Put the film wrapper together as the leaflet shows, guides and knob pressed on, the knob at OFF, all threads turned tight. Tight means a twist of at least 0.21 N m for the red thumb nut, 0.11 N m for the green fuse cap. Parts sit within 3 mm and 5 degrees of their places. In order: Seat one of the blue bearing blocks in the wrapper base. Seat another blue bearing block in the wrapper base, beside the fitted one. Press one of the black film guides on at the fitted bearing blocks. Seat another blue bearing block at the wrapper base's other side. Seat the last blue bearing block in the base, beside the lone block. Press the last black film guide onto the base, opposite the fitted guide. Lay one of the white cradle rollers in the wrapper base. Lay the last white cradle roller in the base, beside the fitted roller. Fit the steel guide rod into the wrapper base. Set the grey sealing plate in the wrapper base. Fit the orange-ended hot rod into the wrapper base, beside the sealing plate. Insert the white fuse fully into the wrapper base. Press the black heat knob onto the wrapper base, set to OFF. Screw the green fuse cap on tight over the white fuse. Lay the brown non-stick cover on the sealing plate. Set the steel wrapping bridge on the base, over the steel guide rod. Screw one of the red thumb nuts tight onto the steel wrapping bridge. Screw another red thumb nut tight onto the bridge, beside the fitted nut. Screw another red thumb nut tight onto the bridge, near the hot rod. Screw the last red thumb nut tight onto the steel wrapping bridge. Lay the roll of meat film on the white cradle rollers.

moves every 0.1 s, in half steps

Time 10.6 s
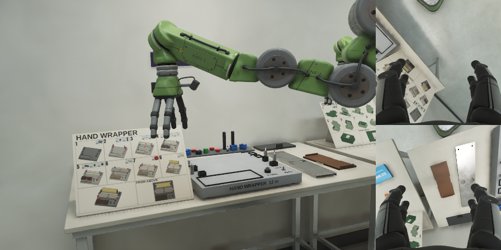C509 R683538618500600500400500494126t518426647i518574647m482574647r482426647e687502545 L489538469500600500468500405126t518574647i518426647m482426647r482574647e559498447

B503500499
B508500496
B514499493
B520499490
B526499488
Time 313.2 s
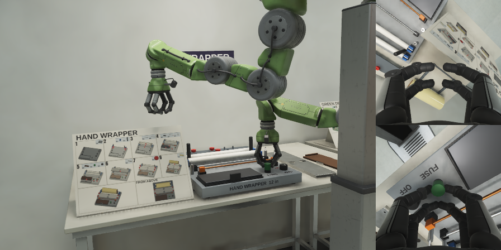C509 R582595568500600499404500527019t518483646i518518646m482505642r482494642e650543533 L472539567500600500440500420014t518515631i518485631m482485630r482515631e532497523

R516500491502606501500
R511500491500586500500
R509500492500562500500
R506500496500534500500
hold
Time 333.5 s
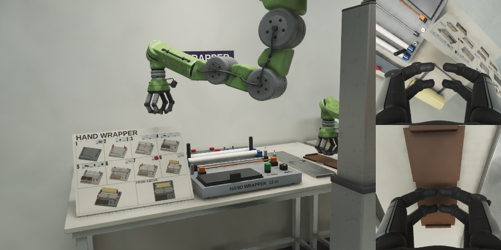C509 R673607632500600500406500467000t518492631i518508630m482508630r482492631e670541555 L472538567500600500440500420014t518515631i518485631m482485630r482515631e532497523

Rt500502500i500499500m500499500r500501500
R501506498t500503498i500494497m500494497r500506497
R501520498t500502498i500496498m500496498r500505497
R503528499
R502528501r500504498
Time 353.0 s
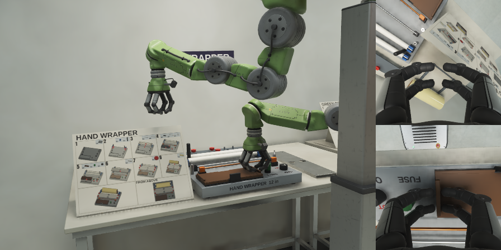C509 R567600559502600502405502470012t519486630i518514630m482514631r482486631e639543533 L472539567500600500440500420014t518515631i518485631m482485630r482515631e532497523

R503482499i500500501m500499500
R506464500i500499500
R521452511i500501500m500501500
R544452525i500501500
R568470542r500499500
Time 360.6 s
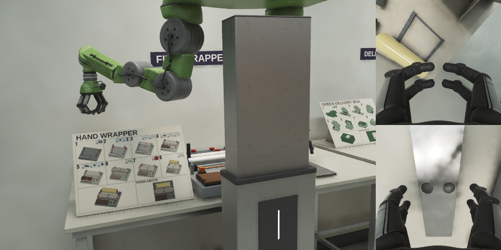C509 R634601630500600500404500474124t519430647i518570647m482570647r482430647e600544561 L396538591500600500440500420014t518515631i518485631m482485630r482515631e456497547

R505518498t500502501i500495501m500495501r500504501
R503512497t500516503i500476504m500476504r500523504
Rt500502500i500499500m500499500r500501500
Rt500511501i500483502m500483502r500517502
R501500498t500492498i500512497m500512497r500489497
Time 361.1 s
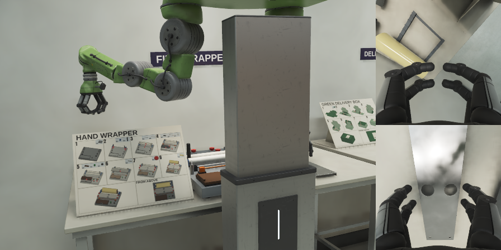C509 R635603630500600500403500474103t519438649i518558649m482558649r482441649e600545561 L396538591500600500440500420014t518515631i518485631m482485630r482515631e456497547

hold
hold
hold
hold
R500512500
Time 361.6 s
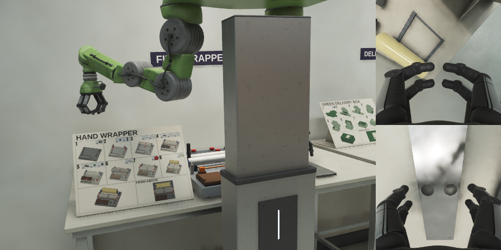C509 R635603630500600500403500474119t519432647i518567647m482567647r482433647e600545561 L396538591500600500440500420014t518515631i518485631m482485630r482515631e456497547

R498524499
R499528497
R501528498
R501526498
R501522498500500500500
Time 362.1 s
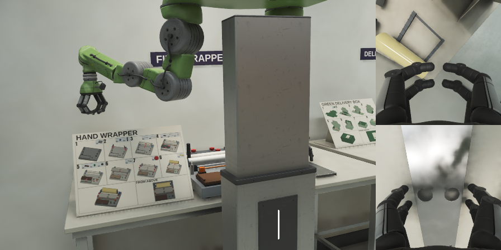C509 R634610630500600500403500474119t519432647i518567647m482567647r482433647e600546561 L396538591500600500440500420014t518515631i518485631m482485630r482515631e456497547

R501514498
hold
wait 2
Rt500506500i500495500m500495500r500505500
Rt500511500i500489500m500489500r500510500
Rt500505501i500493502m500493502r500507502
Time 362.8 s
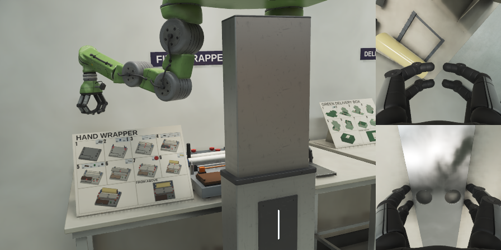C509 R634612630500600500403500474114t519435647i518565647m482565647r482435647e600546561 L396538591500600500440500420014t518515631i518485631m482485630r482515631e456497547

Rt500517501i500473502m500473502r500526502
Rt500503501i500488501m500488501r500511501
Rt500521501i500463498m500463498r500536498
Rt500538498i500441489m500442489r500559489
Rt500543496i500437485m500437485r500566485
R503496499
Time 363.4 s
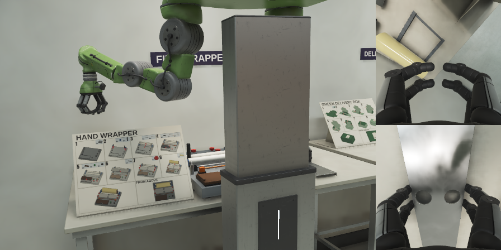C509 R634612630500600500403500474100t519441648i518557647m482557648r482441647e600546561 L396538591500600500440500420014t518515631i518485631m482485630r482515631e456497547

R501488498i500439486m500439486r500564486
R501476498t500539497i500441488m500442488r500560488
R502464501t500535498i500446491m500446491r500556491
R500462500t500532499i500451493m500451493r500551493
R500462500t500529500i500455495m500455495r500547495
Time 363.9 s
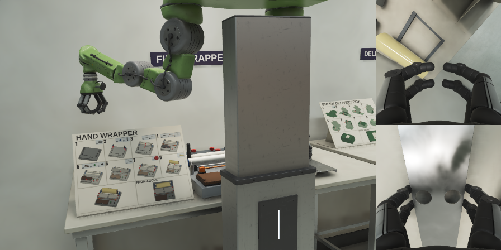C509 R634608630500600500403500474100t519441648i518557647m482557648r482441647e599545561 L396538591500600500440500420014t518515631i518485631m482485630r482515631e456497547

R499470497t500527500i500457496m500458496r500545496
Rt500525501i500459497m500459497r500543497
R501494498i500460497m500460497r500542497
Rm500461497
Rt500526500i500459496m500459496r500544496
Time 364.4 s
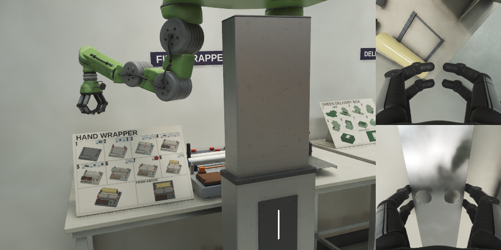C509 R634604630500600500403500474101t519441648i518557648m482557648r482441647e600545561 L396538591500600500440500420014t518515631i518485631m482485630r482515631e456497547

R495488502t500528500i500457496m500457496r500546496
R484476509500496500500
R464458524500490500500i500456496m500456496r500547496
R445444538500482500500i500455495m500456495r500547495
R433436547500478500500t500529500m500455495r500548495
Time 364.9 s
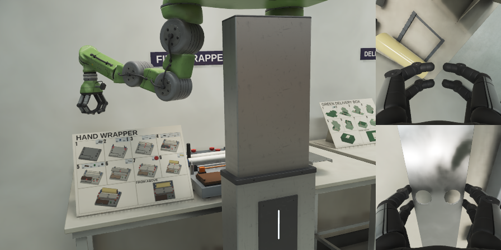C509 R627597635500600500405500467100t519441648i518557648m482557648r482441647e599543564 L396538591500600500440500420014t518515631i518485631m482485630r482515631e456497547

R428434549500478500500
R426432551500478500500
R426432549499476502500
R423434539501472503500
R420438525501468503500
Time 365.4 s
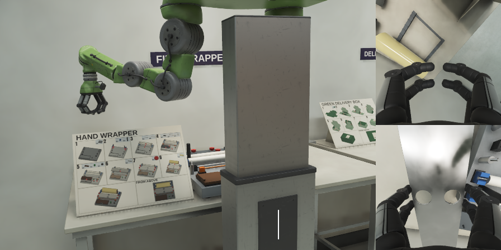C509 R607580648500600500415500447100t519441648i518557647m482557648r482441647e597536574 L396538591500600500440500420014t518515631i518485631m482485630r482515631e456497547

R420446506500466500500
R424456487500464500500
R431470468500464500500
R437478455499464502500e486482461
R443486445499464502500e489484452
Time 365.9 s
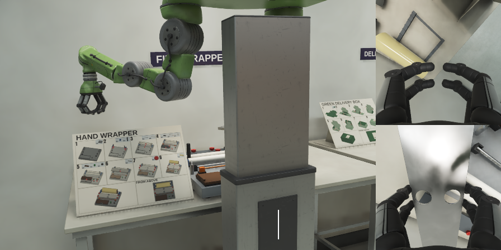C509 R587571644501600500437501422100t519441648i518557647m482557648r482441647e591531570 L396539591500600500440500420014t518515631i518485631m482485630r482515631e456497547

R448492436499462502500e493492445
R450496430499462502500e496500444
R450496430500464500500e500498445
R450496430500464500500e504498446
R450498430497464501500e506496451
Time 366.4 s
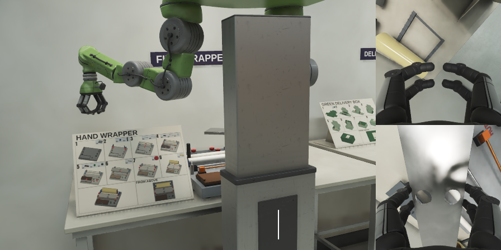C509 R575570628501600501464501407100t519441648i518557647m482557648r482441647e591530555 L396538591500600500440500420014t518515631i518485631m482485630r482515631e456497547

R450498430497464501500e510498457
R450498430498464499500e514496458
R450496430500464500500e517496463
R450496430499464502500e519496469
R450498430497462501500e521498475
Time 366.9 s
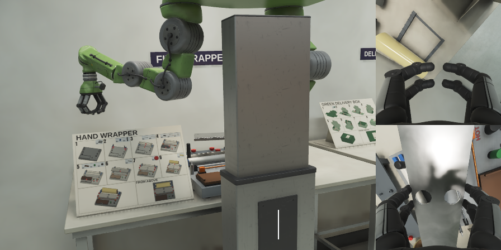C509 R559570608501600501500501400100t519441648i518557647m482557648r482441647e595530543 L396539591500600500440500420014t518515631i518485631m482485630r482515631e456497547

R450496430497462501500e520496484
R452506435497466501500e518502489
R459526442497470501500e519510494
R471546456500478500500
R486562478500490500500
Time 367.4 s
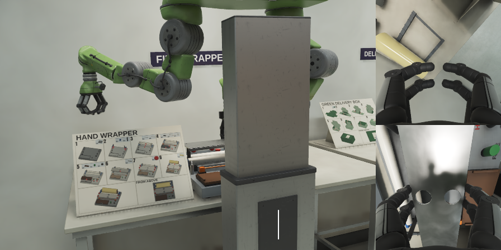C509 R547576593502600501530500404100t519441648i518557647m482557648r482441647e600532540 L396539591500600500440500420014t518515631i518485631m482485630r482515631e456497547

R498558495499498502500
R503542499
R503522499
R503508499
hold
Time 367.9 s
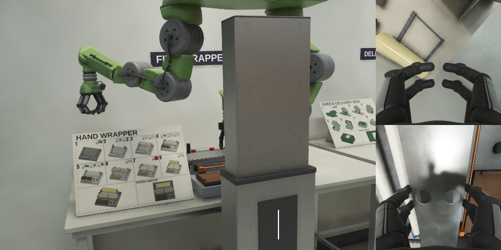C509 R547586592501600500531500405100t519441648i518557648m482557648r482441647e601537540 L396539591500600500440500420014t518515631i518485631m482485630r482515631e456497547

hold
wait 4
R503496497
R503498497
hold
hold
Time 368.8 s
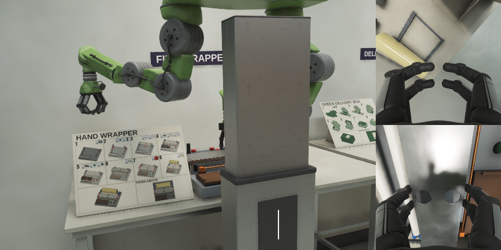C509 R547587592501600500530500405100t519441648i518557647m482557648r482441647e601537539 L396539591500600500440500420014t518515631i518485631m482485630r482515631e456497547

hold
R503498499
R503502499
R503506499
R503508499
R503506499
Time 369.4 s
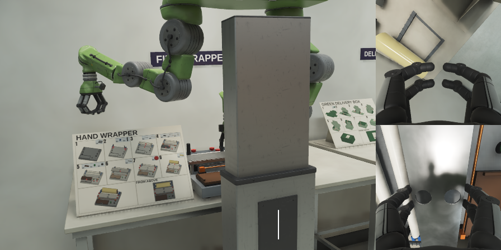C509 R547589592501600500531500405100t519441648i518557648m482557648r482441647e602538539 L396539591500600500440500420014t518515631i518485631m482485630r482515631e456497547

R503502499
hold
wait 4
R503504497
R503510497
R503512499
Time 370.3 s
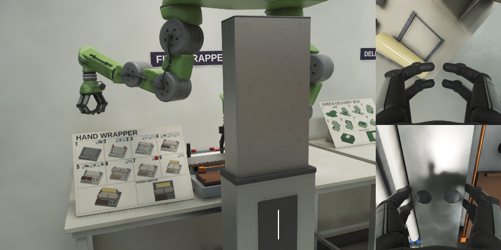C509 R547591592501600500531500405100t519441648i518557647m482557648r482441647e602539539 L396539591500600500440500420014t518515631i518485631m482485630r482515631e456497547

R501508498
R501504498
hold
R503498499t500528500i500456495m500456495
R503498499500500500500
R503502499t500521501i500466499m500466499r500537499
Rt500507501i500488501m500488501r500513501
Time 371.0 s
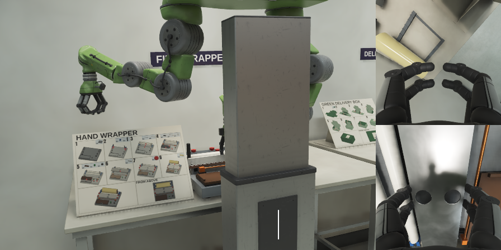C509 R547592592501600501531500405100t519441648i518557647m482557647r482441647e602539539 L396539591500600500440500420014t518515631i518485631m482485630r482515631e456497547

Rt500499500i500501500m500501500r500499500
Rt500499500i500501500m500501500r500499500
Rt500498500i500502500m500501500r500499500
Rt500498500m500501500r500498500
Rt500496500i500503501m500503501r500496501
Rt500497500m500504501
Rt500497500i500502500m500502500r500499500
Rt500499499i500501499m500501499
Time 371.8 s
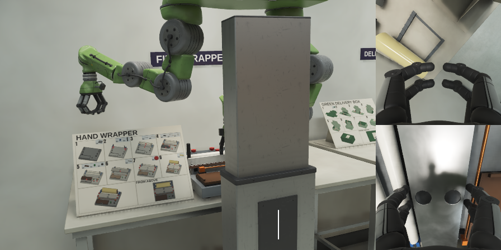C509 R547593592501600501531500405113t519434647i518563648m482563648r482436647e602539539 L396539591500600500440500420014t518515631i518485631m482485630r482515631e456497547

Rt500500499i500501499m500501499
R503498499i500502499
R501496498t500501500
hold
Rr500499500
R503500499
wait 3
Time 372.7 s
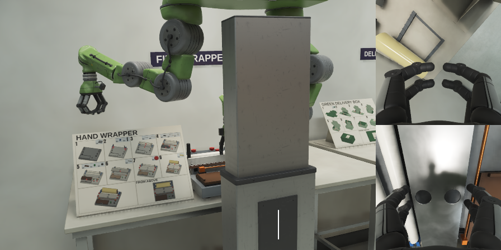C509 R547593592501600501530500405114t519435647i518565647m482564647r482435647e602539539 L396539591500600500440500420014t518515631i518485631m482485630r482515631e456497547

R503484499
R503470499
R503464499
R503466499
R503478499
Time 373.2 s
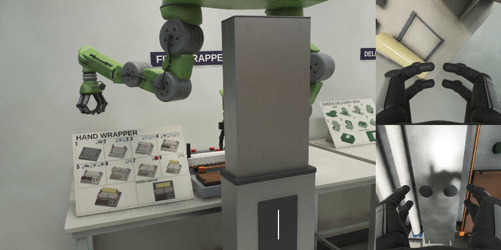C509 R547585592501600501530500405114t519435647i518565647m482564647r482435647e602537539 L396539591500600500440500420014t518515631i518485631m482485630r482515631e456497547

hold
hold
hold
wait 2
R501496515500492500500t500506500i500495500m500495500r500504500
R497492535500484500500t500511500i500489500m500490500r500510500
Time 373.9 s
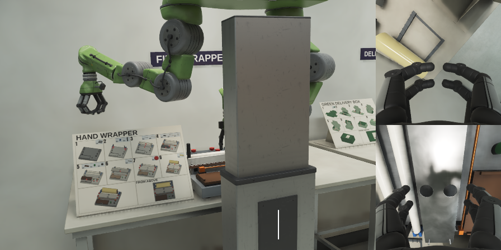C509 R547585593501600501533500405112t519436647i518564647m482564647r482435647e601537540 L396538591500600500440500420014t518515631i518485631m482485630r482515631e456497547

R493492557500474500500t500511500i500488500m500489500r500510500
R490496573500466500500t500508500i500488500m500489500r500510500
R489498581500462500500t500505500i500488500m500489500r500510500
R491496583500460500500t500504500i500488500m500489500r500510500
R491496583502460501500t500505500i500488500m500489500r500511500
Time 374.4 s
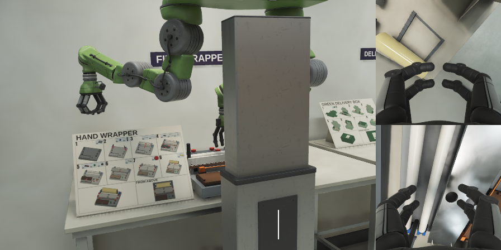C509 R544584612501600500560499420081t519449647i518546647m482547647r482451647e589535552 L396539591500600500440500420014t518515631i518485631m482485630r482515631e456497547

R491496582502462501500t500507500i500488500m500489500r500511500
R490496579501462503500t500508500i500488500m500488500r500511500
R489496581501460503500t500508500i500488500m500488500r500512500
R491498582502462501500t500508500i500495500m500489500r500512500
R491498583502462501500t500511500i500495500m500494500r500506500
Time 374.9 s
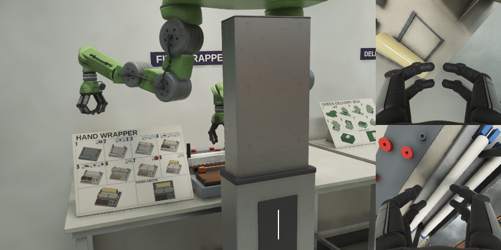C509 R540583634501600500584499446054t519460647i518530647m482531647r482467647e580531569 L396539591500600500440500420014t518515631i518485631m482485630r482515631e456497547

R489496581500462500500t500512500i500497500m500496500r500506500
R489498581502462501500t500501499m500497499r500503499
R489510575502464501500t500509497i500483495m500483495r500519495
R491524563501470503500t500503500i500499500m500499500r500502500
R496536537501482503500t500509498i500490497m500491497r500510497
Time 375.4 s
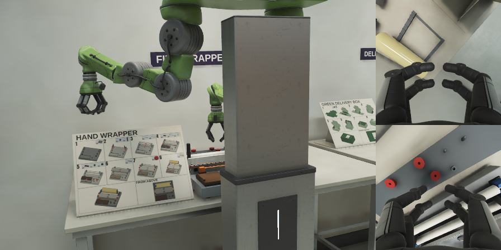C509 R537586655501600499597499476031t519472645i518519645m482518645r482481645e572525587 L396539591500600500440500420014t518515631i518485631m482485630r482515631e456497547

R500538513502492501500t500501501i500507502m500508502r500493502
R503526499
Ri500507502
hold
hold
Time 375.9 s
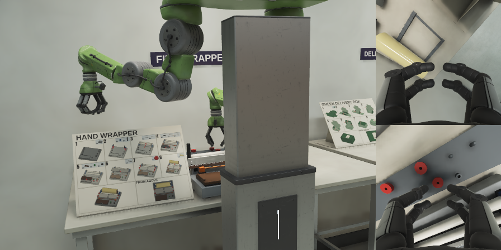C509 R537591657501600500598499479036t519473646i518526647m482526646r482474647e572527588 L396538591500600500440500420014t518515631i518485631m482485630r482515631e456497547

hold
hold
hold
R503498499
hold
hold
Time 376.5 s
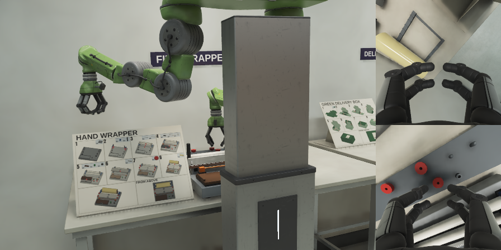C509 R537591657501600500598499479037t519473646i518526647m482526646r482474647e572527588 L396539591500600500440500420014t518515631i518485631m482485630r482515631e456497547

R503510499
R503522499
R503530499
R502532501
R503528499
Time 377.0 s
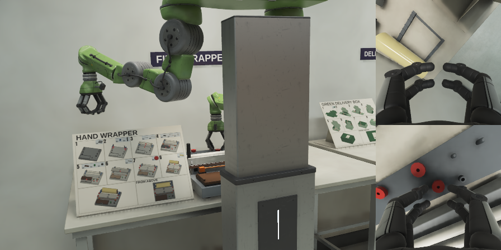C509 R537598657501600500598499479037t519473646i518526647m482526646r482474647e572528589 L396539591500600500440500420014t518515631i518485631m482485630r482515631e456497547

R503520499
R503510499
hold
hold
hold
Rt500504500i500495500m500495500r500505500
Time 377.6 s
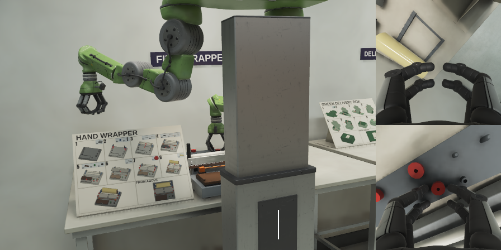C509 R537600657501600500598499479037t519473646i518526647m482526646r482474647e572529589 L396539591500600500440500420014t518515631i518485631m482485630r482515631e456497547

hold
Rt500504500i500495500r500505500
Rt500504500i500495500m500495500r500505500
Rt500504500i500495500m500495500r500505500
Rt500504500i500495500r500505500
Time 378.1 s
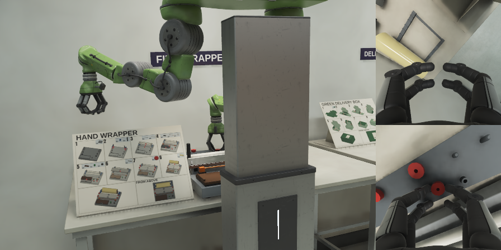C509 R537600657501600500598499479025t519479647i518520647m482519646r482482647e572529589 L396539591500600500440500420014t518515631i518485631m482485630r482515631e456497547

Rt500499500i500499500m500495500r500505500
Rm500495500r500505500
Ri500500499m500495500r500505500
Rm500495500r500505500
Rm500495500r500505500
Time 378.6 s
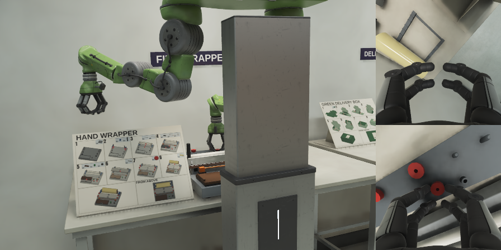C509 R537600657501600500598499479027t519477647i518520647m482513647r482488647e572529589 L396539591500600500440500420014t518515631i518485631m482485630r482515631e456497547

Rm500495500r500505500
Rm500495500r500506500
Rm500495500r500505500
Rt500501500i500498500m500499500r500502499
Rt500510497i500486495m500487494r500513493
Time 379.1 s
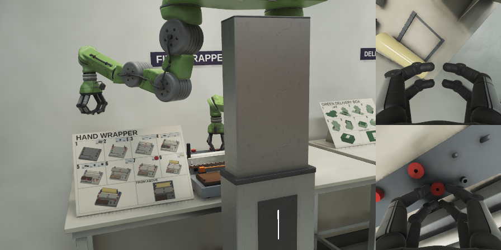C509 R537600657501600500598499479026t519478647i518520647m482508647r482494647e572529589 L396539591500600500440500420014t518515631i518485631m482485630r482515631e456497547

Rt500519493i500474489m500476486r500524485
Rt500524490i500468484m500470480r500530480
R503494499t500522490m500471481
R503488499
R503478499
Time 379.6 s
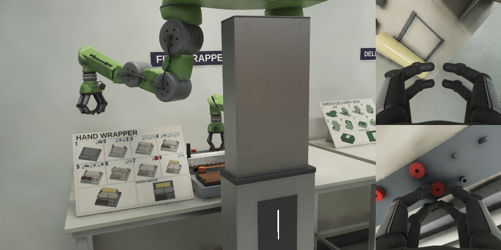C509 R537599657500600500598499479020t519481646i518517646m482505645r482495645e572529589 L396539591500600500440500420014t518515631i518485631m482485630r482515631e456497547

R503470497
R503466499
R503470499
R503478499
hold
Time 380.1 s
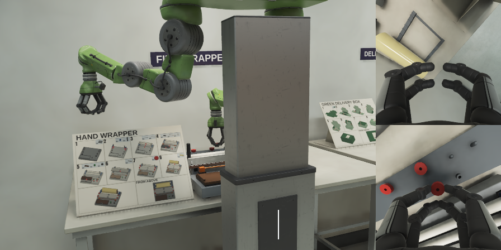C509 R537592657500600500598500479020t519481646i518517646m482505645r482495645e572527588 L396539591500600500440500420014t518515631i518485631m482485630r482515631e456497547

R503496499
hold
hold
R498492489500494500500
R492484474502486501500
R485480457502476501500
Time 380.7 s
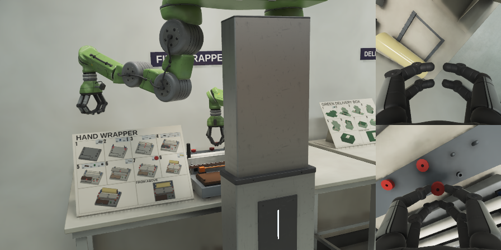C509 R536590655500600500599500484020t519481646i518517646m482505645r482495645e572527586 L396539591500600500440500420014t518515631i518485631m482485630r482515631e456497547

R478480446499468502500
R476480441497464501500
R476482441498462499500
R476482441500462500500
R476482439500464500500
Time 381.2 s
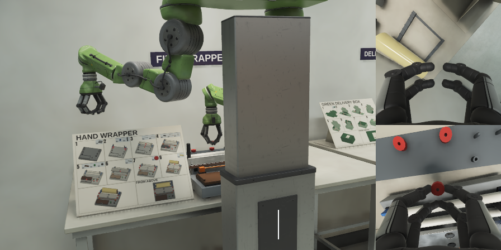C509 R530586641500600500599500513020t519481646i518517646m482505645r482496645e573528576 L396539591500600500440500420014t518515631i518485631m482485630r482515631e456497547

R478480440500464500500
R476480441498464499500
R476480441498464499500
R476480441498464499500
R476482439500464500500
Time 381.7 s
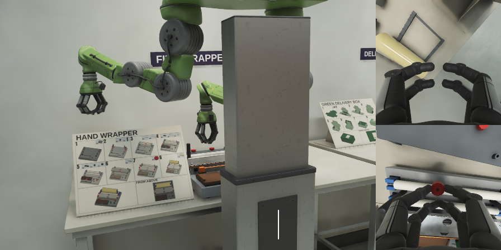C509 R522580624500600501588499548020t519481646i518517646m482505645r482495645e574527568 L396539591500600500440500420014t518515631i518485631m482485630r482515631e456497547

R476482441500464500500
R476480441497464501500
R476480441497464501500
R478482440500464500500
R478480440500464500500
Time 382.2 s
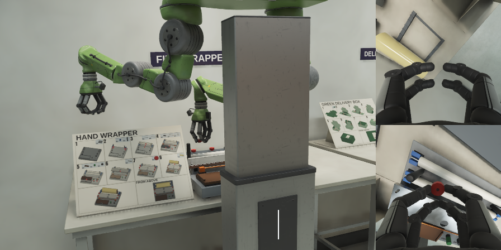C509 R516576610500600501569500572020t519481646i518517646m482505645r482495645e575524561 L396539591500600500440500420014t518515631i518485631m482485630r482515631e456497547

R476480441498464499500
R476480441498464499500
R476482441500464500500
R476484441500464500500
R476498441497464501500
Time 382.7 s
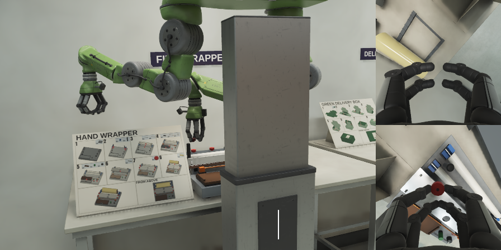C509 R508570593500600501538499592020t519481646i518517646m482505645r482495645e575522557 L396539591500600500440500420014t518515631i518485631m482485630r482515631e456497547

R479518444497466501500
R486544459500476500500
R493560478500488500500
R499554491
R503534499
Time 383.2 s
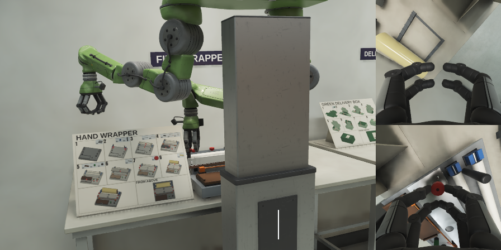C509 R504581584501600501521499598020t519481646i518517646m482505645r482495645e575526555 L396539591500600500440500420014t518515631i518485631m482485630r482515631e456497547

R504516499
hold
hold
hold
hold
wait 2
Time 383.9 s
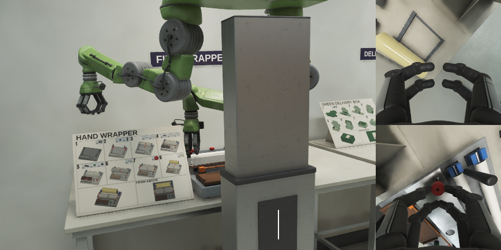C509 R504583584500600501521499598020t519481646i518517646m482505645r482495645e575527555 L396539591500600500440500420014t518515631i518485631m482485630r482515631e456497547

R494502500
R487504502
R487504502
R491504501
R496504499
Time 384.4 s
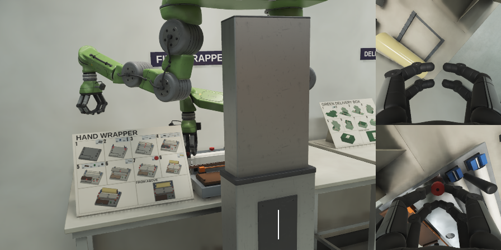C509 R501585585500600501521499598020t519481646i518517646m482505645r482495645e573527556 L396539591500600500440500420014t518515631i518485631m482485630r482515631e456497547

R501504498
R503504499
R504504499
R503504499
R503506499
